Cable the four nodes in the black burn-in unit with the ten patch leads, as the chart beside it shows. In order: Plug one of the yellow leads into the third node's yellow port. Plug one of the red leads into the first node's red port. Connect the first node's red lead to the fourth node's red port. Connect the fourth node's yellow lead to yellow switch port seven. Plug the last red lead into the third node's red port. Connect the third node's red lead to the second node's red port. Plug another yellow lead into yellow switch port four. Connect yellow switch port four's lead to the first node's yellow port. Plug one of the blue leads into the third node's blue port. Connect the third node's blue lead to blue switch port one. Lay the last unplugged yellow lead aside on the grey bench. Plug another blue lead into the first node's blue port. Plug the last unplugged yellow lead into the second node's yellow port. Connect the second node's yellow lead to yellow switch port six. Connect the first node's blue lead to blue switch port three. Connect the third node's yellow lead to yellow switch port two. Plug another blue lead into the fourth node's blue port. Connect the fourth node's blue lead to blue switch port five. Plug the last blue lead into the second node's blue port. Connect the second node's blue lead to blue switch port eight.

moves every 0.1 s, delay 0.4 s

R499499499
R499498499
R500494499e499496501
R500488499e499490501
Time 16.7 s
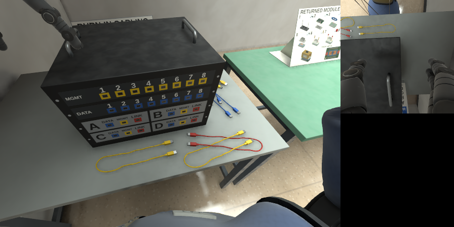C549 R419541337500600499401500487153t500408677i515590678m485590678e530443324 E493549

R499483498e499484502
R499479498e499481501
R499475499e499479499
R499473499e499478498
R499476499e499479500
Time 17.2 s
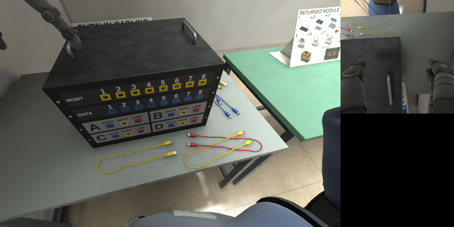C550 R419540337500600499401500487153t500408677i515590678m485590678e530443323 E493549

R500479498e499480502
R500479498e499480502
R499477499e499479501
R499477499e499480501
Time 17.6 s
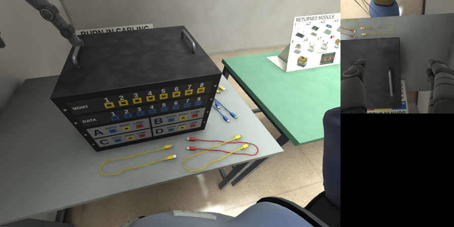C550 R419539337500600499401500487153t500408677i515590678m485590678e530442323 E493549

R499479498e499480501
R499478498e499480501
R499477499e499480501
R499478499e499480502
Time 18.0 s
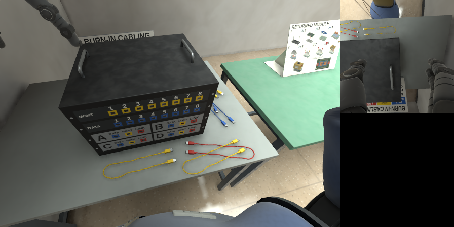C550 R419539337500600499401500487153t500408677i515590678m485590678e530442323 E493549

R500479498e499480502
R500479498e499480501
R499479499e499481501
R499478499e499480501
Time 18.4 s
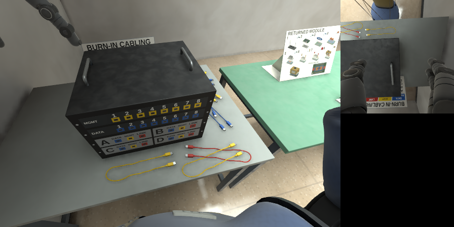C549 R419539337500600499401500487153t500408677i515590678m485590678e530442323 E493549

R499478498e499480501
R499478498e499480501
R499479498e499480501
R499480499e499481502
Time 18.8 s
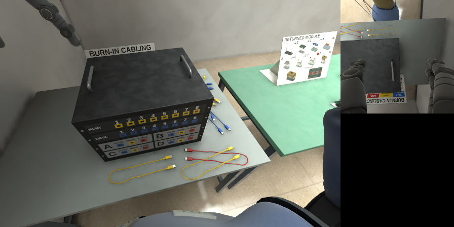C549 R419539337500600499401500487153t500408677i515590678m485590678e530442323 E493549

R500483499e499483504
R500488499e499487505
R499494498e499493503
hold
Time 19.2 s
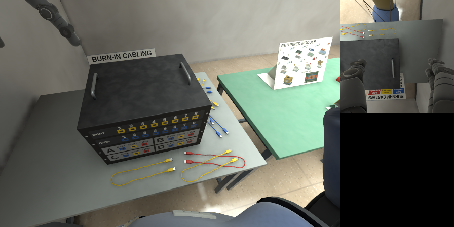C549 R419539337500600499401500487153t500408677i515590678m485590678e530442322 E493549

hold
hold
hold
R506499505500495500500
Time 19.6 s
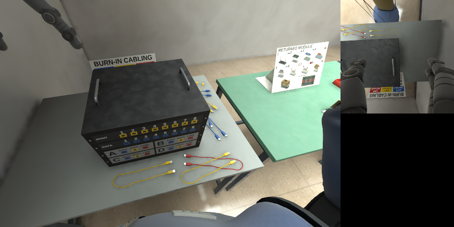C549 R419541337500600499401500487153t500408677i515590678m485590678e530443324 E493549

R513500513499489499500
R522501523498482499500
R529502530498476498500
R534502535498472498500e515491492
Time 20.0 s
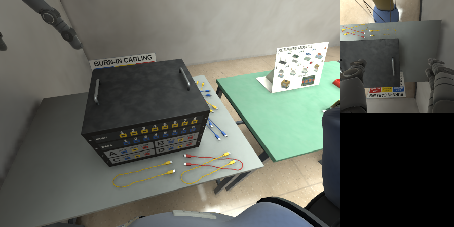C549 R419541337500600499401500487153t500408677i515590678m485590678e530443323 E493549

R536503537499469497500
R537503537499469497500
R536503538499469497500
R537503540500468496500e499489484
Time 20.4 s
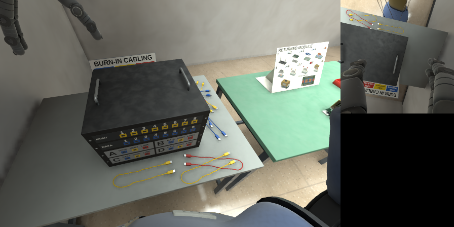C550 R429542348503600496409501458153t500408677i515590678m485590678e536442323 E493549

R536503539501468496500e494489481
R536502538501469496500e497494490
R537502538501469496500e505503506
R538503539501468496500e509507513
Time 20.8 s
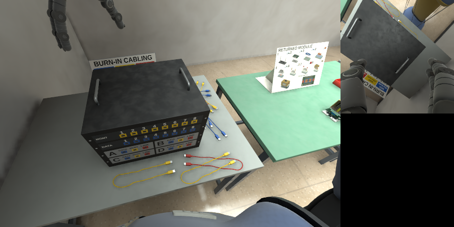C550 R446544365508600496438501421153t500408677i515590678m485590678e541438319 E493549

R539505540502468495500e513508514
R537503538503469495500e516508515
R537502537503468496500e520508513
R536503537503468496500e524509513
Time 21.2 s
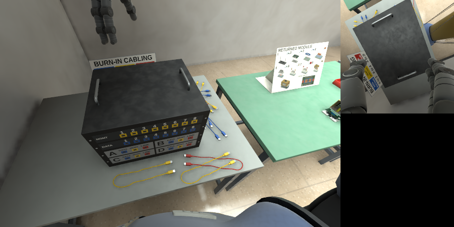C549 R462545383513599501481503402153t500408677i515590678m485590678e543435315 E493549

R537503537504469496500e529511515
R538503539504468497500e537514519
R538503539504468497500e539514516
R538503539504469498500e542517516
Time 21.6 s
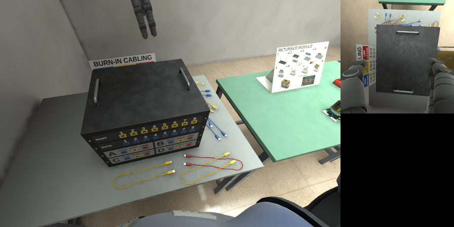C550 R477547398515599508523504403153t500408677i515590678m485590678e551438320 E493549

R537502537504469498500e548523518
R538502538505468498500e552527519
R537503538505469499500e553530519
R535502536504471500500e551533518
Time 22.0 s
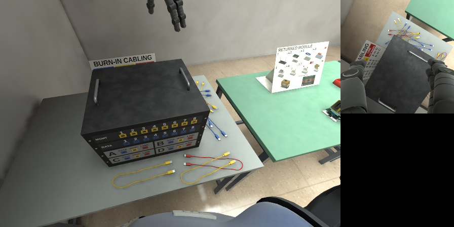C550 R496550417511597520569506428153t500408677i515590678m485590678e566443326 E493549

R533502533504473500500e545532515
R525501524503479500500e532523509
R517500516503486500500e522518508
R506499507502493500500e512513506
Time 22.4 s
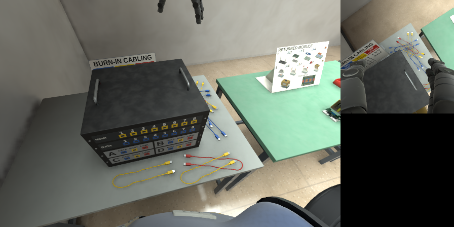C550 R512551434501596527594508468153t500408677i515590678m485590678e587452333 E493549

Re504507505
hold
R499498498
hold
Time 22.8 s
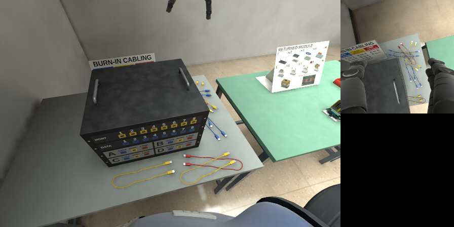C550 R521552444493595530599509495153t500408677i515590678m485590678e601462336 E493549

hold
R499498498
R498497497
hold
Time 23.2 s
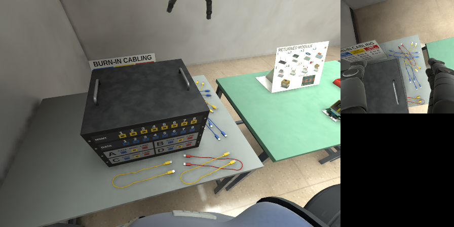C550 R521552444492595530599509496153t500408677i515590678m485590678e603463337 E493549

hold
hold
hold
Rt500494496i500498499m500498499
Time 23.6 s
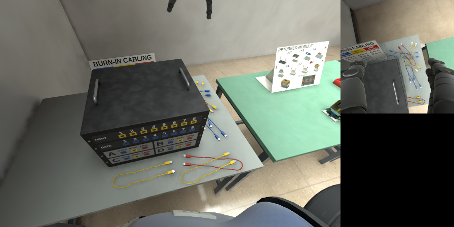C550 R521552444492595530599509496153t500408677i515590678m485590678e603463337 E493549

Ri500482505m500482505
Rt500496497i500479506m500479506
Rt500502500i500479505m500479505
Rt500504501i500479503m500479503
Rt500505501i500479502m500479502
Rt500505501i500479501m500479501
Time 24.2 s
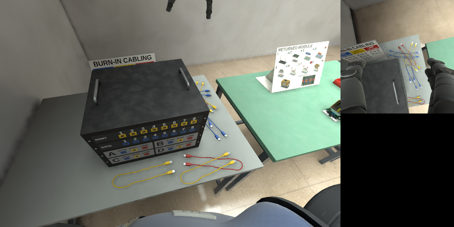C550 R521552444492595530599509496153t500404674i515585679m485585679e603463337 E493549

Rt500507502i500479500m500479500
Rt500508502i500479499m500479499
Rt500510502i500483498m500479498
Rt500511501i500488497m500480496
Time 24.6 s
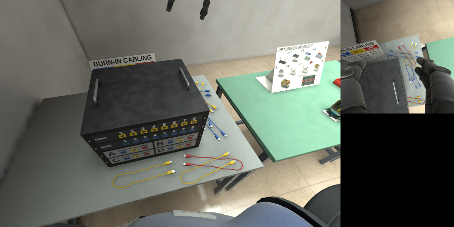C550 R521552444492595530599509496129t500407674i515558685m485558685e603463337 E493549

Rt500512500i500492497m500480495
Rt500513500i500496497m500480494
Rt500529503i500494497m500481493
Rt500530501i500495497m500481492
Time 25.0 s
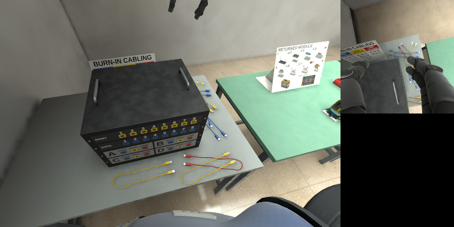C550 R521552444492595530599509496094t500416676i515533684m485532684e603463337 E493549

Rt500527499m500482491
Rm500483490
Rm500485490
Rm500490491
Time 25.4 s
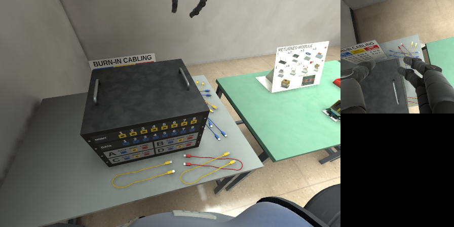C550 R521552444492595530599509496059t500435678i515525680m485508678e603463337 E493549

Rm500493493
Rm500496494
Rm500496494
Rm500497494
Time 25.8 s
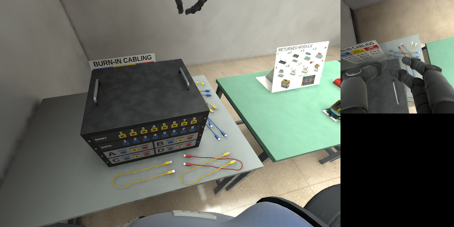C550 R521552444492595530599509496020t500461677i515521678m485487666e603463337 E493549

Rm500497494
Rm500498494
Rm500498494
R499498498500502500500m500498494
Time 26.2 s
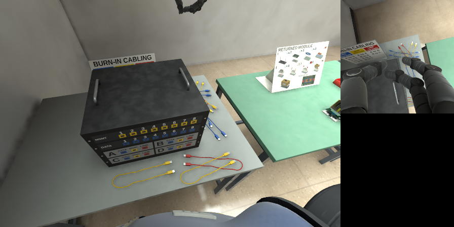C550 R521552444492595530599509496016t500462677i515521678m485480657e603463337 E493549

R499498498500503500500m500498494
R498499498500504501500m500499494
R498499499500504501500m500499494
Rm500499494
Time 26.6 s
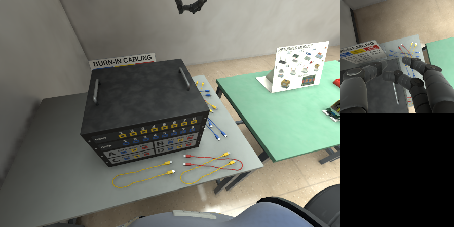C550 R521552444492595530599509496014t500462677i515521678m485476650e603463337 E493549

R499498499500501500500t500502499m500499494
Rt500504498m500499494
Rt500505498m500500494
Rt500505498m500500494
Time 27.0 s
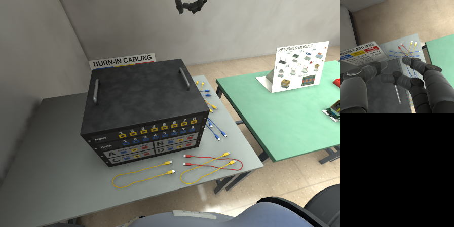C550 R521552444493595531599510490013t500462677i515521678m485474642e603463337 E493549

R499499498t500504497m500500494
Rm500500494
R498499498t500502498m500500494
Rt500502497m500501494
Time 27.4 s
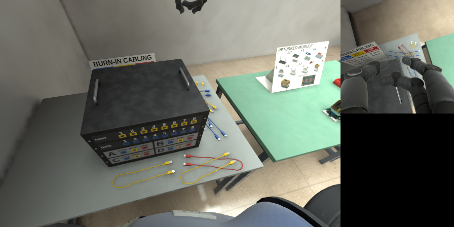C550 R521552444493595530599510489009t500466675i515521678m485473634e602463337 E493549

Rm500501494
Rt500502498m500501494
hold
B497498504
B490494514
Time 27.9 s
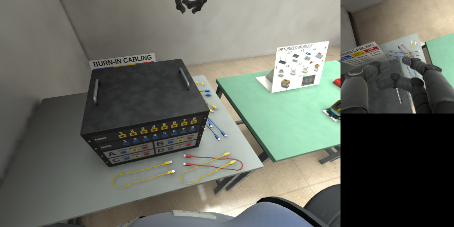C550 R521552444493595531599510489004t500471671i515521678m485474625e602463337 E493549

B480487529
B469480544
B461474556
R500497496 B455469565
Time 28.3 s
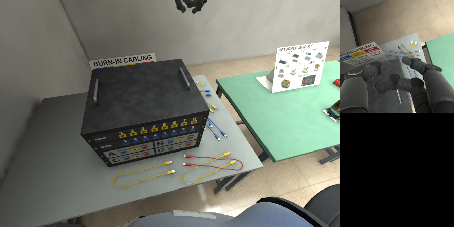C550 R521552444493595530599510489003t500472669i515521678m485475619e602463337 E493549

B451466571
B451466572
B453468569
B456470564
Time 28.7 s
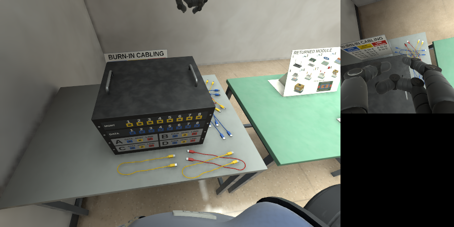C550 R522552443493595530599510489003t500473669i515521678m485475619e604463336 E493549

B464476552
B472482540
B482489525
hold
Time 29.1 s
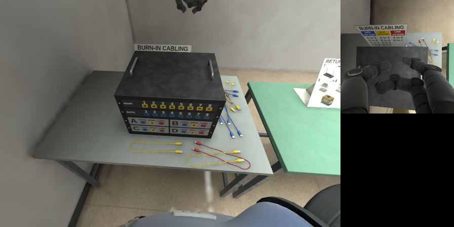C550 R521552444493595530599510489003t500473669i515521678m485475619e602463338 E493549

hold
hold
hold
hold
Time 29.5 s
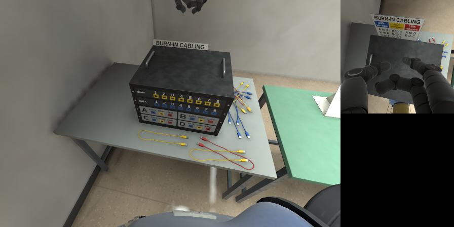C549 R521552445493595531599510489003t500473669i515521678m485475619e601463339 E493549

hold
hold
hold
R498505492499505499500
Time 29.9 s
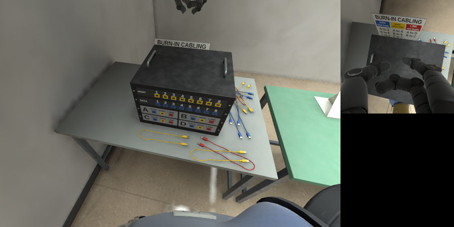C550 R521553444494595530599510489003t500473669i515521678m485475619e602463337 E493549

R497511482498510498500
R495518470496516498500
R494525461495522497500
R494532454495527496500e483501509
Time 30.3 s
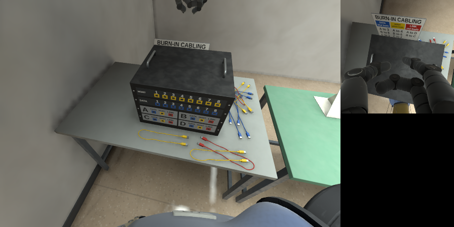C550 R521552444493595531599510489003t500473669i515521678m485475619e602463337 E493549

R493535450495529494500e472491503
R493536447496529493500e465489503
R492536445498529491500e457485501
R494536446500527490500e455489504
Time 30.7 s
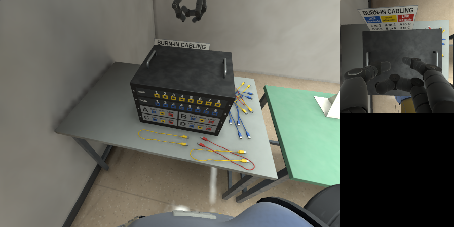C550 R520560433502596526594507467003t500473669i515521678m485475619e600463338 E493549

R494535447501525489500e448488502
R495536447503525488500e443493505
R494536446505525487500e443503511
R494537445507523487500e446514518
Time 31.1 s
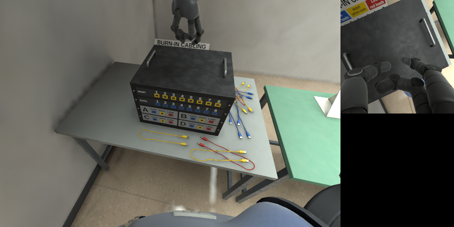C550 R519574414519597518576498435003t500473669i515521678m485475619e587458339 E493549

R495538445508522487500e446520520
R495537446508520488500e447525520
R495539446509520489500e448530521
R495542453509520490500e444528516
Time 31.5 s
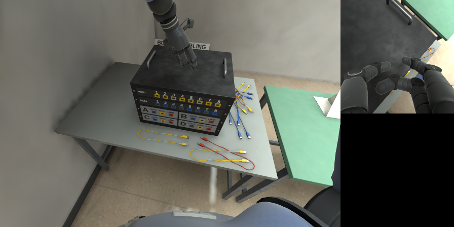C550 R518591389542590511541492409003t500473669i515521678m485475619e565455341 E493549

R495546462507520492500e444529513
R496553476506521494500e447532512
R498560489506522496500e462543520
R499563498507521496500e477557529
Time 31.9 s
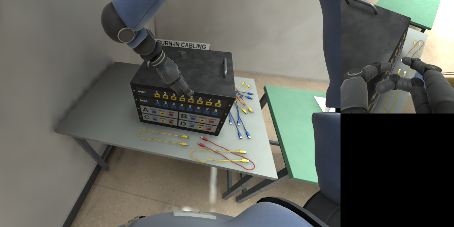C550 R517607366560579507511500401003t500473669i515521678m485475619e544464348 E493549

R500564500507520496500e485565532
R500564500508519495500e485567528
R499564499508517495500e485568524
R498561499507514495500e486566519
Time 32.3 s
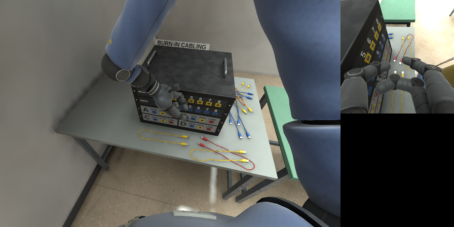C549 R516627356569573497485511402003t500473669i515521678m485475619e522479354 E493549

R499556499506512496500e490560515
R499545499504509497500e493548510
R499531499503506498500
R500517499
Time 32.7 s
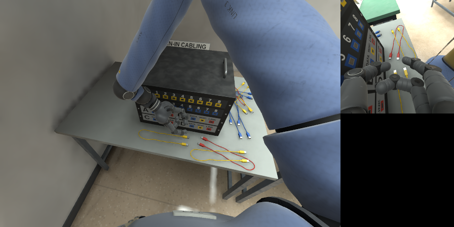C550 R516658355572567482456524414003t500473669i515521678m485475619e514507366 E493549

R500505499
R499499499
hold
hold
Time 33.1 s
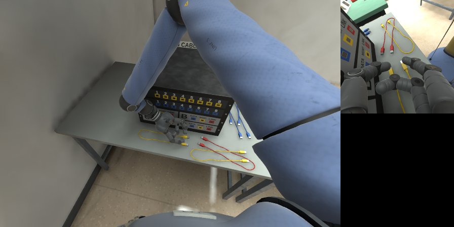C550 R516678355573564476446532422003t500473669i515521678m485475619e511527370 E493549

hold
hold
R499498500
hold
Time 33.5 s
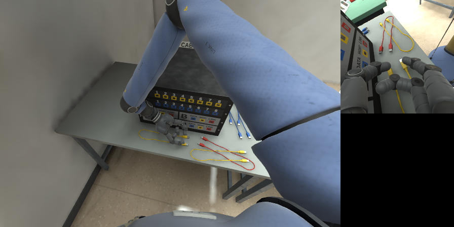C550 R516679355572565476445533423003t500473669i515521678m485475619e511529371 E493549

hold
R499505495500501500500
R499511492
R499515492500501500500
R499515494
R499513497
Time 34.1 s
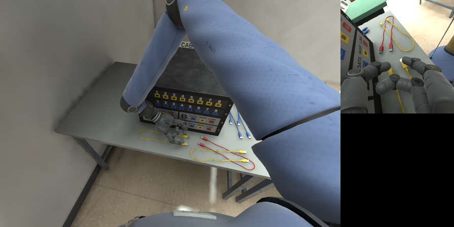C550 R516679355572565476445533423003t500473669i515521678m485475619e511529371 E493549

R499510498
hold
R500500499
hold
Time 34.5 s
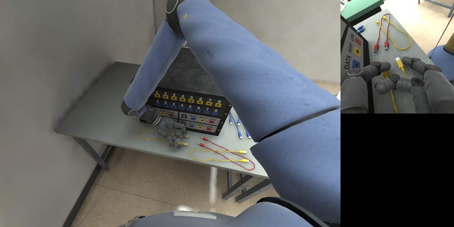C550 R516685353572565475444532424003t500473669i515521678m485475619e511535372 E493549

hold
R499501499
R499502499
hold
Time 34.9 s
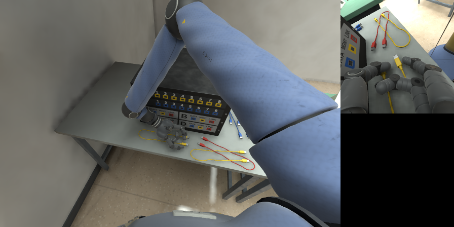C550 R516688353572565475444532424003t500473669i515521678m485475619e510537372 E493549

hold
Rt500512499
Rt500517499i500499500
Rt500517498i500482492
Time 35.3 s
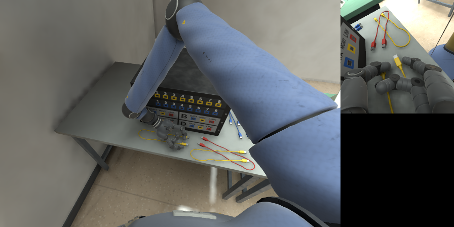C550 R516689353572565475444532424003t500473669i515520678m485475619e510538372 E493549

Rt500517497
Rt500518495i500485494
Rt500521490
Ri500485494
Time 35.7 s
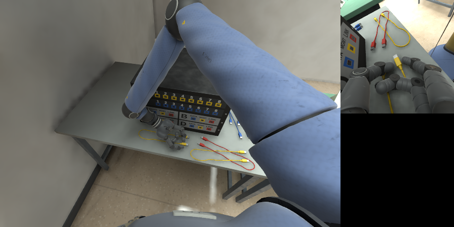C550 R516689353572565475444532423000t500482669i515520678m485475619e510538372 E493549

Rt500517490i500482493
Ri500481492
R499501498
hold
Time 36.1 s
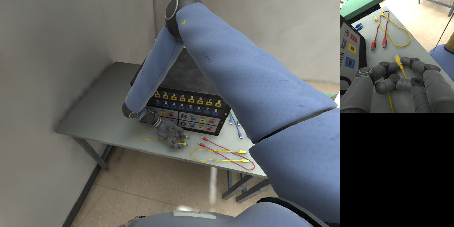C550 R516689353572565475444533424000t500492670i515518677m485475619e510538372 E493549

hold
R498496499
R496490499
R494482500
R494476500
R495473500e498479496
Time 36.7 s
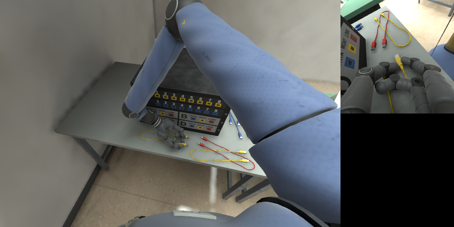C550 R516689353572565475444533424000t500492669i515518677m485475619e510538372 E493549

R498472500e500477496
R498469499500499500500e500475495
R497466499500497500500
R495461499500494500500
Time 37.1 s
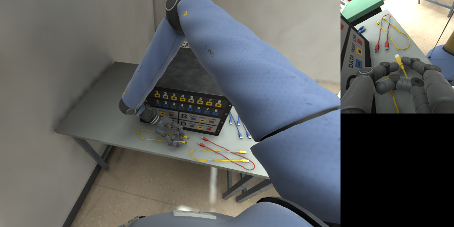C550 R514681353572565475444532424000t500493669i515519677m485475619e511532371 E493549

R495456499501492500500
R495451499501490501500e495456483
R496447499500489501500e496452480
R496446498500489500500e497452478
